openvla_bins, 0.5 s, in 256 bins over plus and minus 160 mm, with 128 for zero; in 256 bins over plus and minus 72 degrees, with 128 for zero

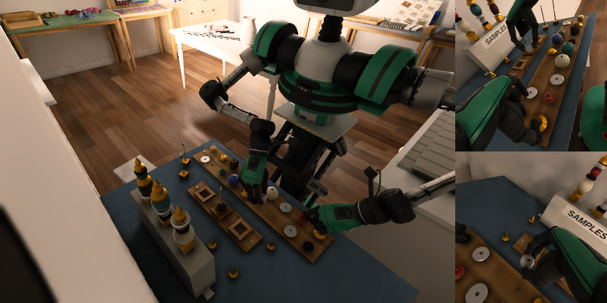R 105 145 736, 22 82 52, -54 55 -64, 22, tips 15 24 124, 23 61 125, 6 60 125, -10 43 56, -22 42 51. L 283 213 711, -3 55 83, 100 7 -1, 31, tips 15 -15 108, 16 -79 109, 6 -43 74, -10 -40 66, -21 -39 59. Base. Camera 702, 1 -76 -66

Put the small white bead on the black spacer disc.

51 84 113 128 143 142 19 128 126 129 128 128 128 128 128 128 128 128 128 128 128 128 128 128 128 128 128 128 82 128 128 128 128 128 128 128 128 128 128 128 128 128 128 128 128 128 128
